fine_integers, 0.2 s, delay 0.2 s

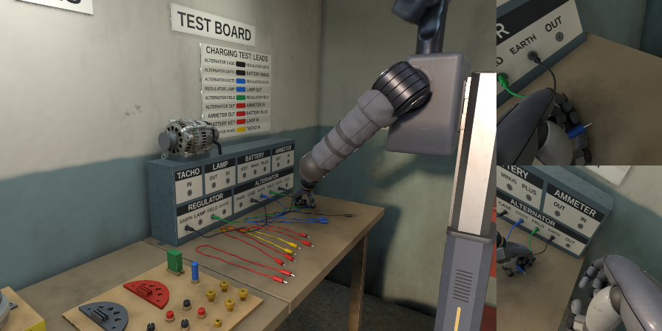R 397 -332 237, 0 22 -98, 100 0 0, 9, tips 18 30 107, 18 64 108, 6 44 74, -10 40 66, -22 39 59. L 496 -167 -3, -19 -24 -95, -93 34 10, 8, tips 17 -30 107, 18 -63 107, 6 -44 75, -10 -40 66, -22 -39 60. Base. Camera -129 1115 496, 59 -78 -21, -80 -60 0
39693,-33225,23728,-21100,-21067,-2348,850,1771,3046,10667,1782,6395,10787,613,4397,7386,-1026,3995,6583,-2177,3883,5935,49618,-16719,-293,16428,-23162,1288,800,1742,-3044,10667,1809,-6296,10734,645,-4393,7463,-998,-4006,6605,-2161,-3912,5958,0,0,0

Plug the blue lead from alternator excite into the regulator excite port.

39740,-33188,23722,-21100,-21066,-2339,826,1782,3054,10667,1781,6365,10783,607,4409,7409,-1031,3990,6572,-2149,3878,5940,49920,-15698,-510,16432,-23140,1122,891,1745,-3023,10677,1773,-6386,10813,644,-4414,7476,-999,-4008,6615,-2118,-3922,5896,-6,0,-1
